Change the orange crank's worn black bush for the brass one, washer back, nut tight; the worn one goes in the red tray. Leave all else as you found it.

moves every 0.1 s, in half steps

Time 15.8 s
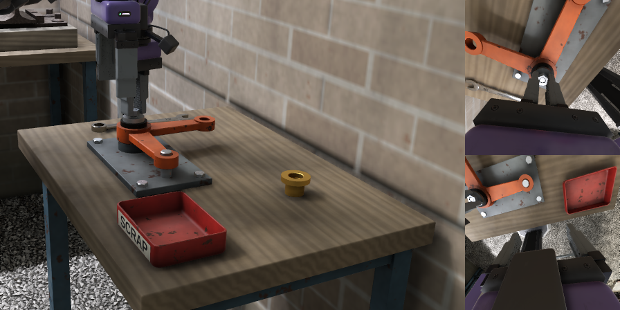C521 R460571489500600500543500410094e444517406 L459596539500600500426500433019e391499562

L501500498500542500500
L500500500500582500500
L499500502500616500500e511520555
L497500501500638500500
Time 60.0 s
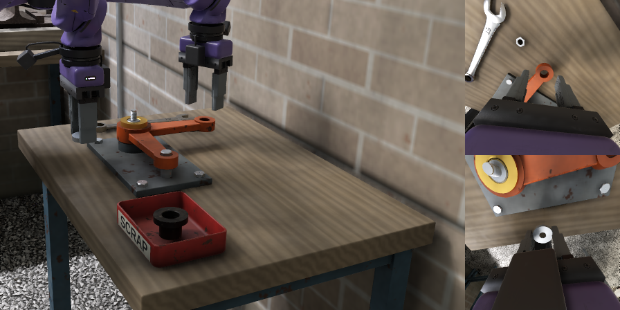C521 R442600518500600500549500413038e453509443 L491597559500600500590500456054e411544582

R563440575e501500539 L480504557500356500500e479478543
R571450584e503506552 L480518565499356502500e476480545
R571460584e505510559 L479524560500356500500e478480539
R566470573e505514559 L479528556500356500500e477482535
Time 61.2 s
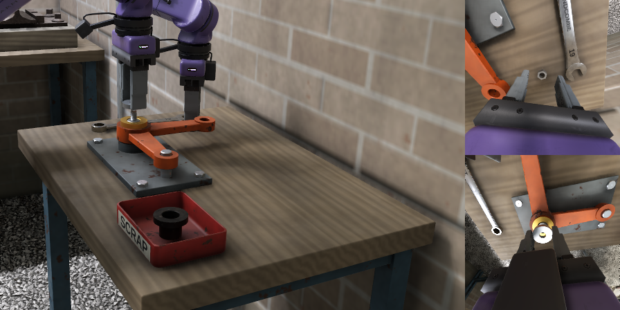C521 R459593539500600500549500413038e454512459 L485611578500600500501500600054e404538593

hold
R501514498 L501512498500500500480
R501526498 L499522497
R499536497 L499530497
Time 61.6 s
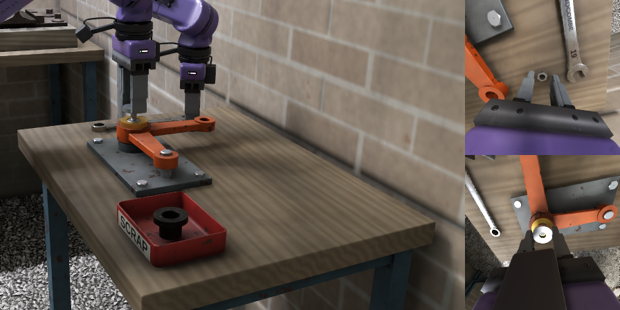C521 R459595539500600500549500413038e455513459 L485613577500600500500500600034e405539593

R500532500 L500528500
R498522499 L500520500
R500510500
hold
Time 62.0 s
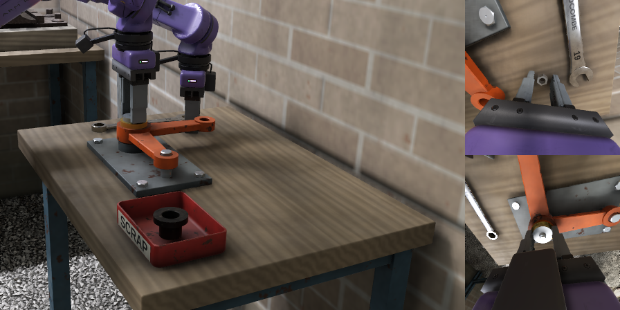C521 R459599539500600500549500413038e455514460 L485616578500600500501500600034e405540593

hold
hold
R500500500500500500520 L500500500500500500466
hold
hold
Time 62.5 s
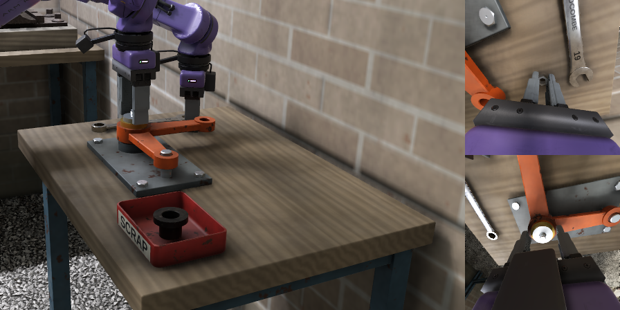C521 R459599539500600500549500413058e456514460 L485616577500600500501500600018e405540593

hold
R500496500
R501474498
R505448491e494484481 L500496500500498500500
R521436465e495482452 L500480500500486500500
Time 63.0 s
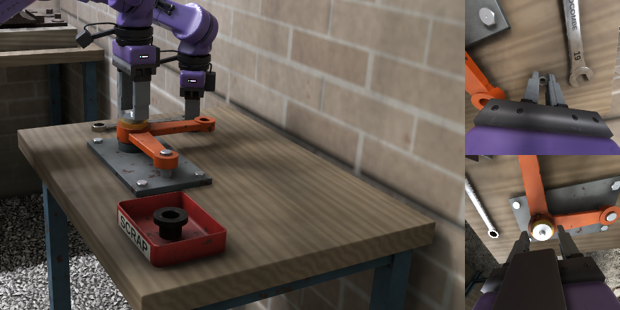C521 R460595538500600500549500413058e455513459 L485616578500600500500500600018e405540593

R540442433e501488424 L499458497500470500500
R555458407e503494406 L495430490500434500500
R564472395e503504399 L485412476500402500500
R564482393e500510401 L468416451500378500500
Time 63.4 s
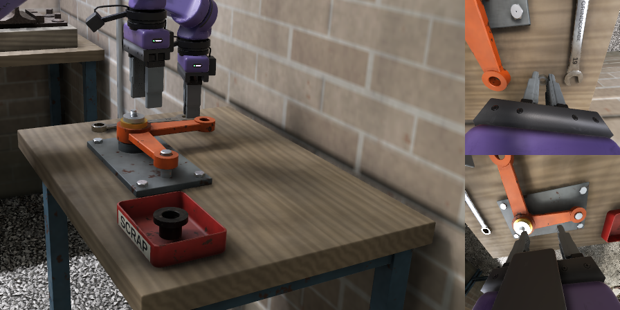C521 R468587525500600500549500413058e455512444 L484606576500600500467500595018e404533592

R564488393e497518404 L451434428499370502500
R565490391e494520407 L440450411499368502500
R567490392e491524410 L436460404499366502500
R567490392e487526415 L435464401499366502500
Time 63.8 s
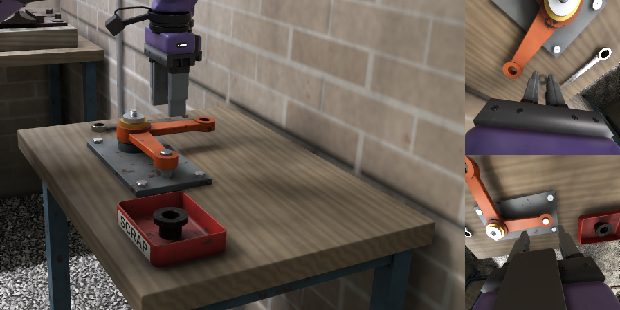C521 R480585506500600501549501413058e454515427 L475596562500600500410500543018e398516586

R564490395e484528423 L433468401499366502500
R555490409e486526438 L432472402500368500500
R544492428 L436480408500374500500e458426395
R528496457 L450498430500394500500e468448402
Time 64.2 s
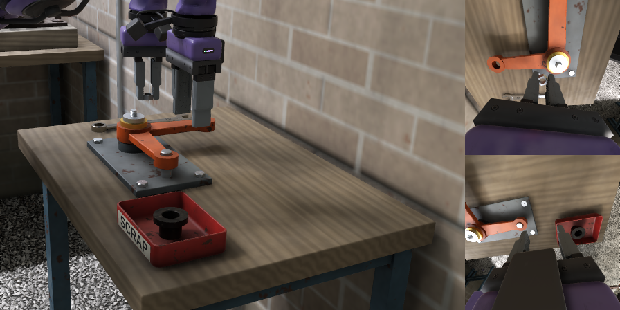C521 R490583490500600501549501413058e452520415 L464591545500600500406501465018e391502572

L468514453499418502500
L484518478497452501500
hold
hold
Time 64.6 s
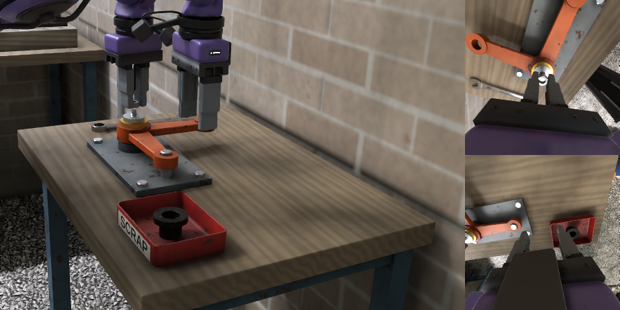C521 R491583487500600500549500413058e452521414 L460593539500600500425500433018e389498562

hold
hold
hold
hold
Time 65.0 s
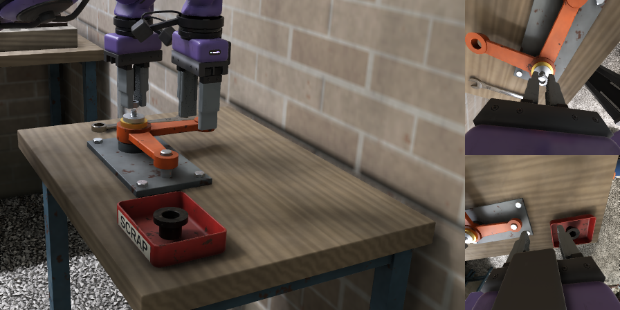C521 R491583487500600500549500413058e452520414 L459593539500600499425500433018e389498562

L500512500
L500522500500508500500
L498522499500550500500
L500512500501596498500e513518547
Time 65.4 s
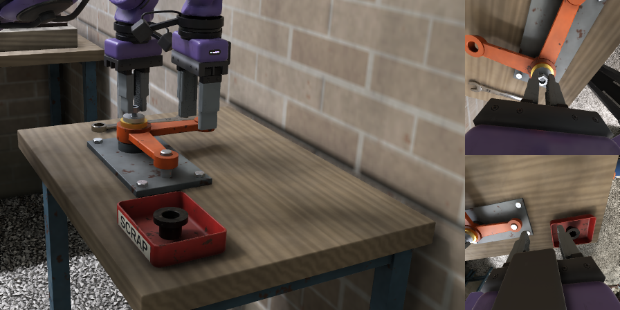C521 R491583487500600500549500413058e452520414 L460596539500600500420500439018e390499563

L500504500500632500500e516524565
L500504500500646500500
L500504500500648500500e518536570
L500504500500648500500
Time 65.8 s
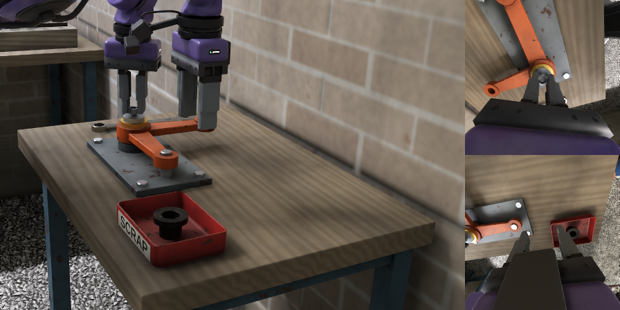C521 R491583488500600500549500413058e452520414 L459596539500600500402500518018e393504574

L500504500500648500500e517546567
R500500500 L500504500499648502500
L500504500499646502500e516554558
L500502500499644502500
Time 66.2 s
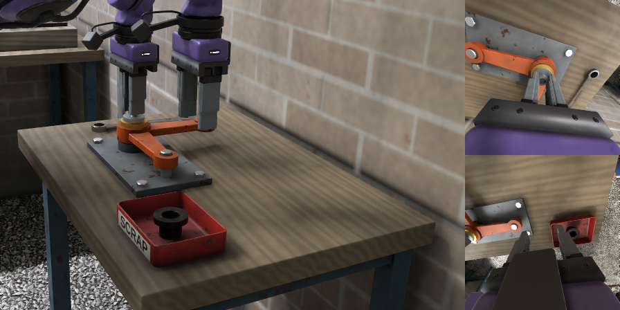C521 R491583488500600500549500413058e452520414 L459596539500600500452500587018e395511584

L500502500499642502500e515556549
L500502500500642500500
L500502500500642500500e513558541
L500502500499642502500
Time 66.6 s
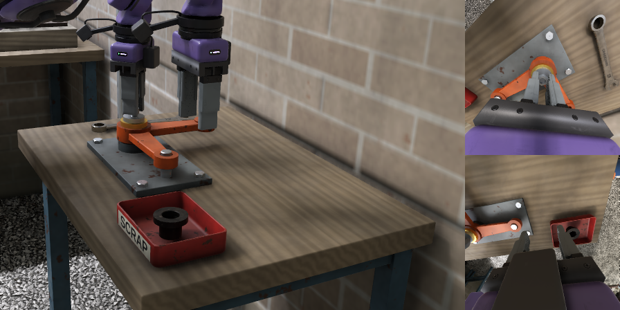C521 R491583488500600500549500413058e452520414 L459596539500600500535499594018e398520592

L500500500499642502500e511556529
L500500500499640502500
L500500500500640500500e511558523
L500500500500640500500
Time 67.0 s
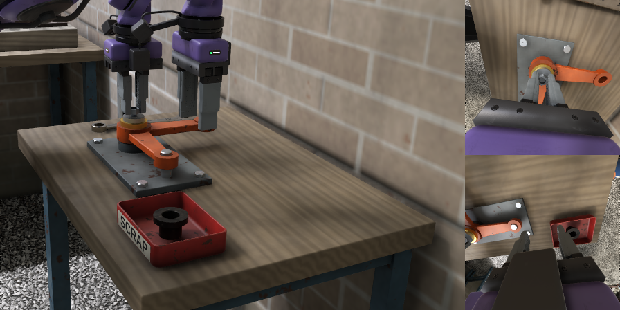C521 R491583488500600500549500413058e452520414 L459596539500600501593500536018e400530596

L500500500500640500500e511560517
L500498500500640500500
L500498500499640502500e509558510
L500498500499640502500
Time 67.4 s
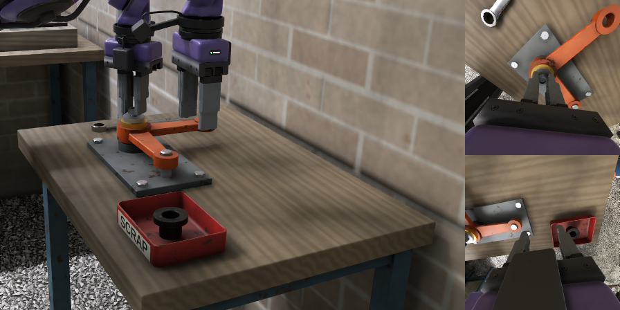C521 R491583488500600500549500413058e452520414 L460596539500600501588500453018e401539599

L500498500499640502500e506558506
L500498500498640499500
L500498500498640499500e506552500
L500496500500640500500e504554499
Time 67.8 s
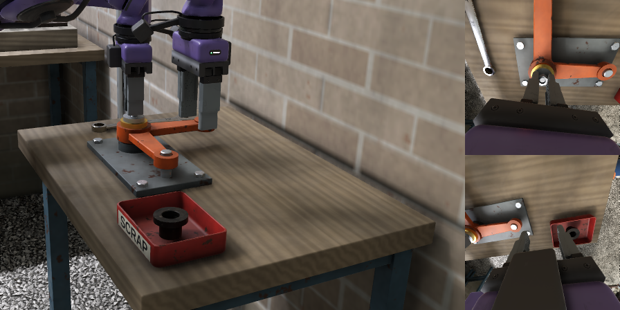C521 R491583487500600500549500413058e452520414 L460596539500600500523500403018e402549600

L500496500500640500500
L500496500500640500500e505550493
L500496500500640500500
L500496500500640500500e505552487
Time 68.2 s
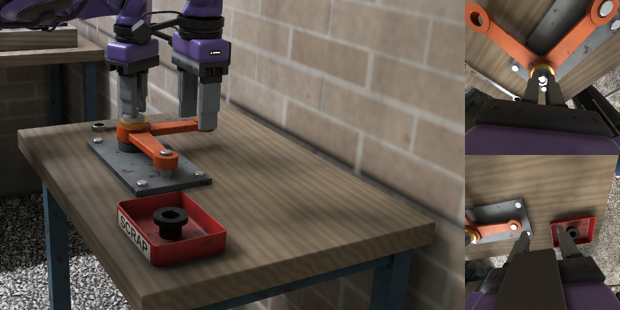C521 R491583487500600500549500413058e452520414 L460596539500600500442500419018e403558599

L500494500500640500500
L500494500500640500500e505554480
L500494500500636500500
L498494499500628500500e504560470
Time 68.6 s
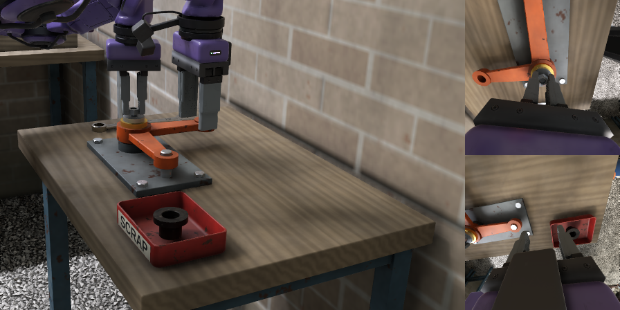C521 R491583487500600500549500413058e452521414 L459596539500600500401500490018e404568596

L500494500500594500500
L500494500498552499500
hold
hold
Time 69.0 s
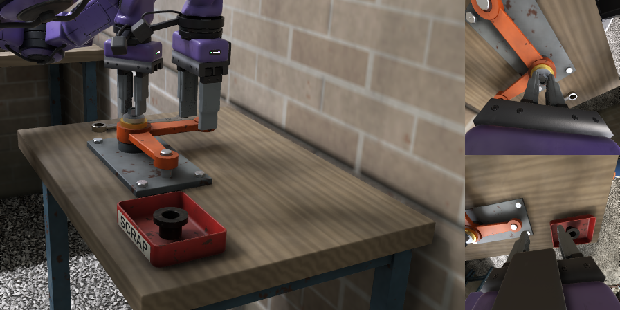C521 R491583487500600500549500413058e452520414 L459596539500600500405500531018e404575592

hold
L500494500500482500511
L500494500500458500500e502486505
L500494500500418500500
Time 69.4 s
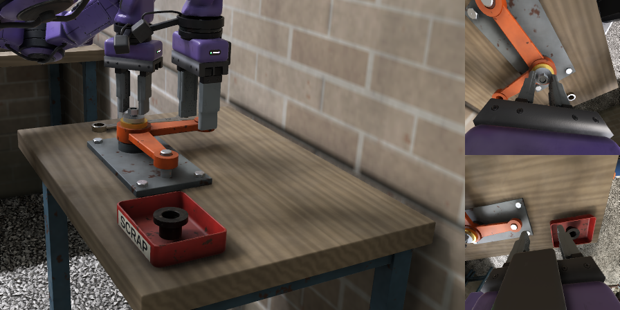C521 R491583488500600500549500413058e452520414 L460595539500600500403500523029e404573593

L498500499500384500500
L500500500500362500500e498450523
L500500500500354500500
L498500499500352500500e495450520
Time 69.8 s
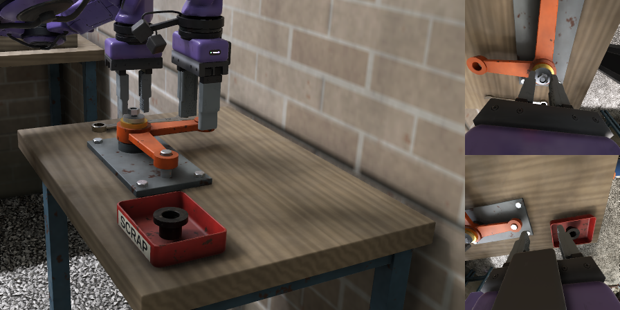C521 R491583488500600500549500413058e452520414 L460595539500600500408500460029e404565596

L498500499500352500500
L498500499500352500500e495450513
L500498500500354500500
L500500500500354500500e495446507
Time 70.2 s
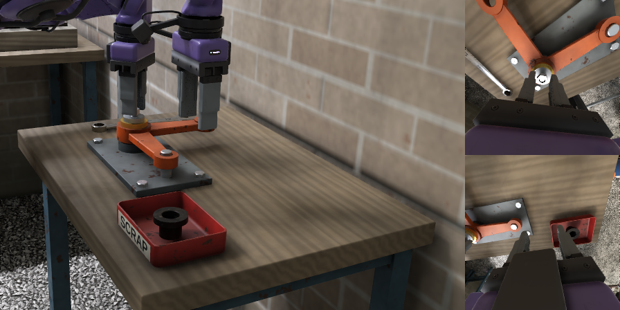C521 R491583488500600500549500413058e452520414 L459596539500600500486500401029e403556599

L500500500500354500500
L499500502500352500500e492448506
L499498502500352500500
L500500500500352500500e495448496
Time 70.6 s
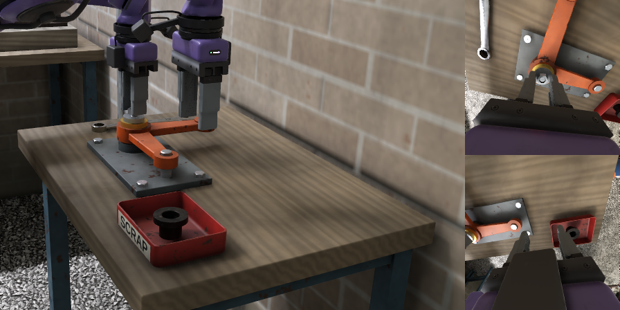C521 R491583487500600500549500413058e452520414 L459596539500600500568500427029e402546600

L500500500500352500500
L500500500500352500500e495448490
L500498500500354500500
L500500500500354500500e492448487
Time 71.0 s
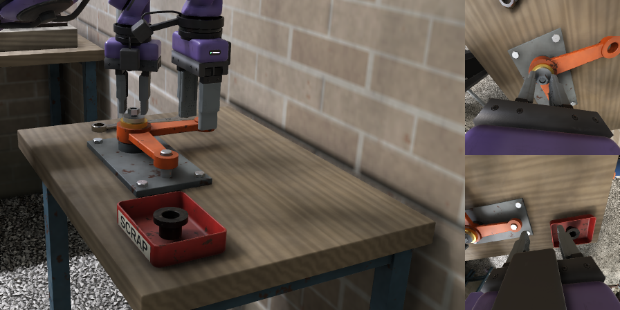C521 R491583487500600500549500413058e452520414 L460596539500600500600500508029e401536598

L500500500500354500500
L500500500500352500500e493448478
L500498500500352500500
L500498500500352500500e490448475
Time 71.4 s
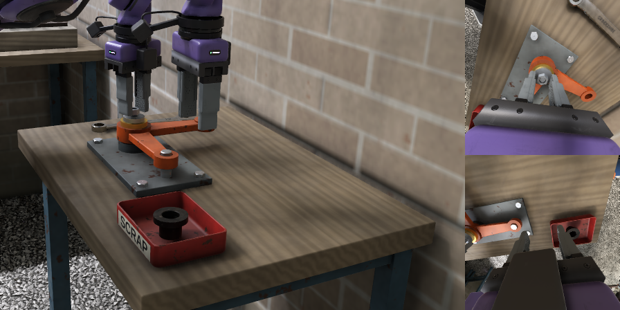C521 R491583487500600500549500413058e452520414 L460596539500600500556500583029e399526595

L500500500500352500500
L498500499500354500500e488450468
L500500500500354500500
L498500499500354500500e487450459
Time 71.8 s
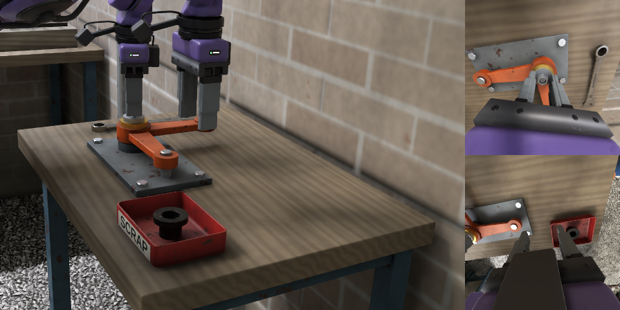C521 R491583487500600500549500413058e452520414 L459596539500600500471500596029e397517589

L499500502500352500500
L499500502500352500500e485452451
L500500500500352500500
L500498500500354500500e484458442
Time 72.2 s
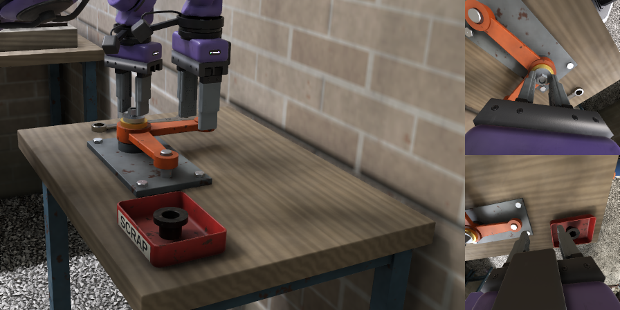C521 R491583488500600500549500413058e452520414 L459596539500600500407500536029e394508580

L500500500500354500500
L500500500500354500500e482460418
L500500500500360500500e478460399
L500498500501402498500
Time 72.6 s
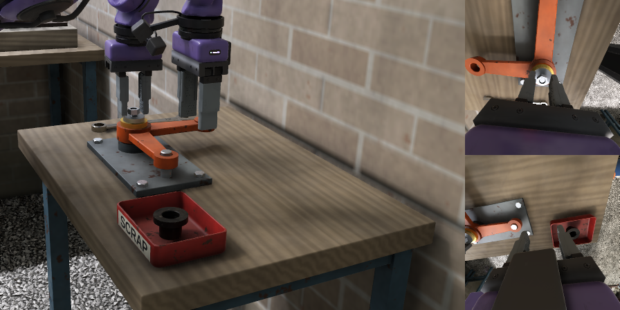C521 R491583488500600500549500413058e452520414 L459596539500600500413499451029e391501566

L500498500501450498500
hold
hold
hold
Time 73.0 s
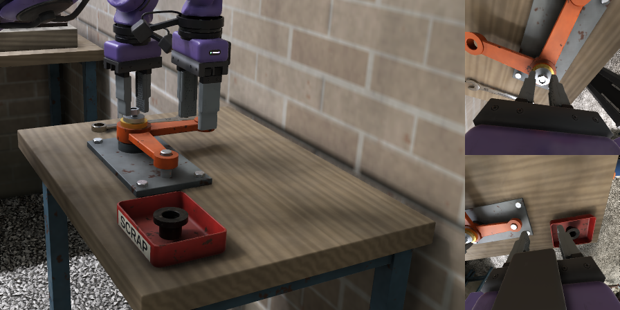C521 R491583488500600500549500413058e452520414 L459596539500600500426500433029e390499561

L500500500500518500471
L500500500500540500500
L500500500500578500500
L500500500500610500500
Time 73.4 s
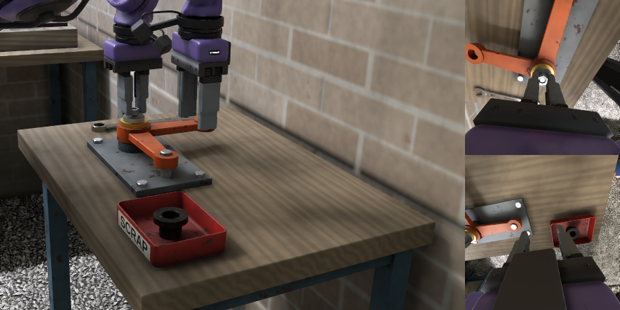C521 R491583487500600500549500413058e452520414 L459596539500600500413500450018e391500563

L500500500500630500500e514524562
L500500500500638500500
L500500500500638500500e517536567
L500500500500640500500
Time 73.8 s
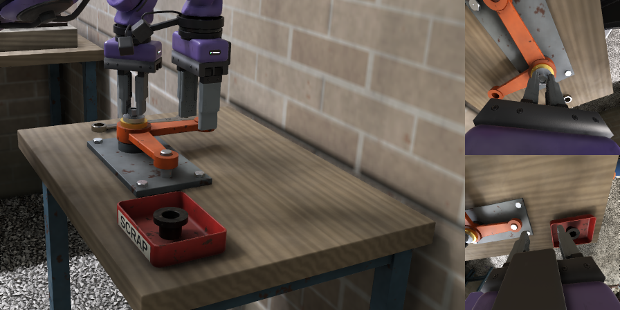C521 R491583488500600500549500413058e452520414 L460596539500600500404500528018e393504574

L500500500500638500500e517542561
L500500500499638502500
L500500500499638502500e515548554
L500500500500640500500
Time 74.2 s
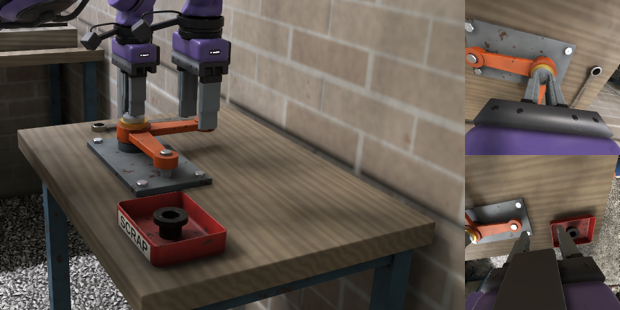C521 R491583488500600500549500413058e452520414 L460596539500600500457500590018e396511584

L500500500500640500500e513554547
L500500500500638500500
L500500500500638500500e512556538
L500500500500638500500
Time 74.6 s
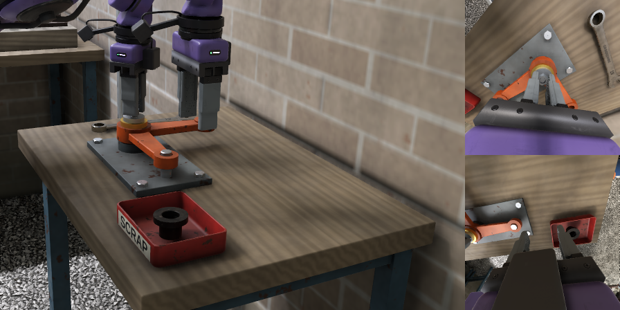C521 R491583487500600500549500413058e452520414 L460596539500600500540500592018e398520591

L500500500500638500500e510554531
L500500500500638500500
L500500500500640500500e510556525
L499500502500640500500
